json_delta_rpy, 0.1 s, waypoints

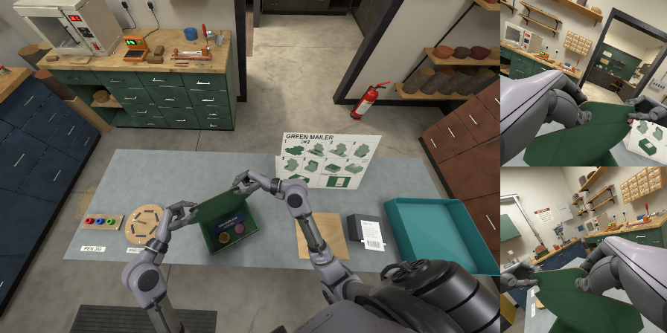R 432 -78 248, 10 90 -43, 97 0 24, 1, tips 15 36 124, 21 53 126, 5 51 125, -11 40 66, -27 38 59. L 431 81 249, 10 -90 -43, -97 0 -23, 2, tips 15 -37 124, 21 -56 125, 5 -53 125, -11 -40 67, -27 -37 59. Base. Camera 217 -29 838, 41 -21 -89, -46 -89 0

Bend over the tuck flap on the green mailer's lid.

{"right": {"position": {"x": -3.1, "y": -0.4, "z": -0.4}, "rotation": {"roll": 0.1, "pitch": -3.7, "yaw": 0.0}, "grip": 0.00, "thumb": {"thumb_x": 1.0, "thumb_y": 12.0, "thumb_z": -4.5}, "index": {"index_x": -0.5, "index_y": -7.9, "index_z": -3.6}, "middle": {"middle_x": 0.0, "middle_y": -4.3, "middle_z": -3.5}, "ring": {"ring_x": -0.3, "ring_y": 0.7, "ring_z": -0.4}, "little": {"little_x": 0.1, "little_y": 0.0, "little_z": -1.0}}, "left": {"position": {"x": -2.6, "y": 0.5, "z": -1.4}, "rotation": {"roll": -0.2, "pitch": -3.6, "yaw": 0.0}, "grip": 0.00, "thumb": {"thumb_x": 0.0, "thumb_y": -1.5, "thumb_z": 0.0}, "index": {"index_x": 0.0, "index_y": 4.9, "index_z": 0.0}, "middle": {"middle_x": 0.0, "middle_y": 1.8, "middle_z": -0.1}, "ring": {"ring_x": 0.0, "ring_y": 0.0, "ring_z": 0.3}, "little": {"little_x": 0.0, "little_y": -0.1, "little_z": -0.6}}, "base": {"forward": -0.2, "left": 0.3, "turn_left": 0.0}}
